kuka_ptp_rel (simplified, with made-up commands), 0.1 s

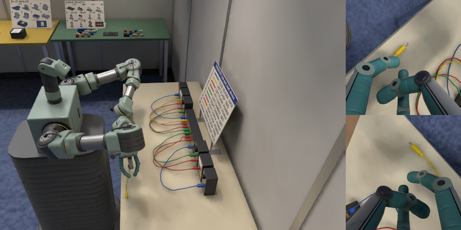R joints 112 23 -119 135 -129 121 143, 361 -228 90, 14 -57 -81, -17 79 -59, 24, tips 0 28 103, 14 8 146, -14 8 146. L joints 103 21 -113 133 -131 128 150, 339 205 67, 4 57 -82, 6 82 57, 24, tips 0 -29 102, 14 -7 146, -13 -8 147. Torso joints 297. Base. Camera 397 -1129 1127, 13 79 -60, 99 -13 4

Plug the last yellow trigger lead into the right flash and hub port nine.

R: PTP_REL {A1 -1.32, A2 0.20, A3 -0.05, A4 0.53, A5 -0.45, A6 0.03, A7 1.67}
R: GRIP(24.4)
L: PTP_REL {A1 -0.50, A2 -0.26, A3 0.20, A4 -0.75, A5 0.18, A6 0.19, A7 0.53}
L: GRIP(23.8)
